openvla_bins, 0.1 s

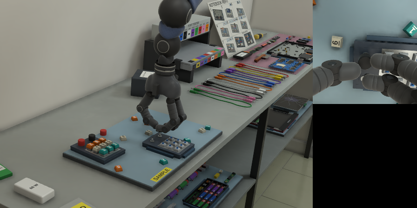R 8 74 1428, -8 92 37, 85 26 -45, 6, tips 0 -17 159, 15 16 161, -15 7 159. Base. Camera 654, 7 -93 -37

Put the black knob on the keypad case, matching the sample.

128 130 129 128 128 128 0 128 128 128 128 128 128 128 128 128 128 128 128
